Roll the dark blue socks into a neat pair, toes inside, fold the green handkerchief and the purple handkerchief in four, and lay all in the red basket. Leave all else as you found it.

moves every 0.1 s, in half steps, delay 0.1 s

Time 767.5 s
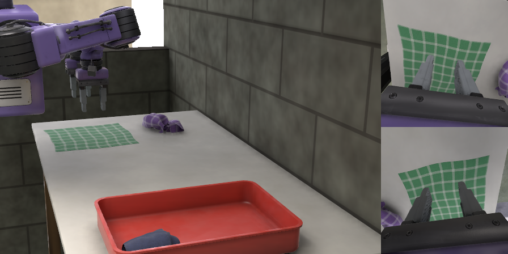C516 R422609680500600500407500464043e454535605 L403609731500600500593500537041e319551727

R513600509500496500500e495564511 L505600506502496501500
R510606507e490568510 L504604505e513506512
R507600505e487564511 L503598502e524498517
R504590501e489562505 L502588501
R501578498e490562503 L500578500
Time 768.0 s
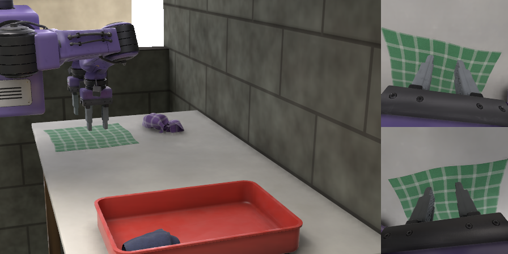C516 R424626682500600500408500462040e453546607 L403626732499600500592501538041e322552729

R500560500e493556500 L498560499
R500544500e494546498 L500542500
R500526500 L500524500
hold
hold
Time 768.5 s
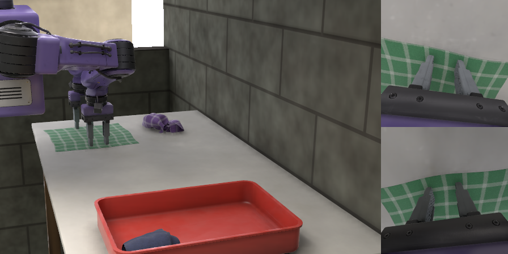C516 R424638682500600500408500462040e451556607 L403638732499600500592500538041e326551731

hold
hold
R498504499499500502493 L500502500500500500493
hold
R500504500500500500493
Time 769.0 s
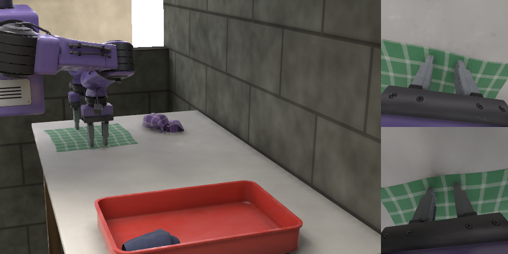C516 R424638682500600500408500462034e451557607 L403638732500600501592500538034e326551732

L500502500500500500493
R500504500500500500493
L500502500500500500493
R501504498500500500493
L500502500500500500493
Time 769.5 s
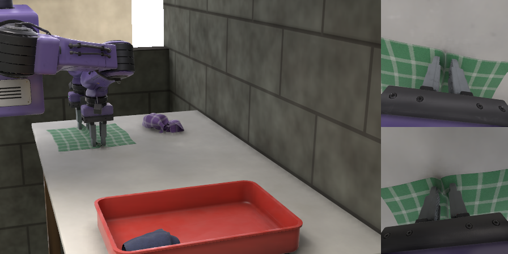C516 R424638682500600500408500462014e451557607 L403638732500600501592500538020e326551732

R501504498500500500494
L500502500500500500495
R500504500499500502497
L500502500500500500497
R500504500500500500497
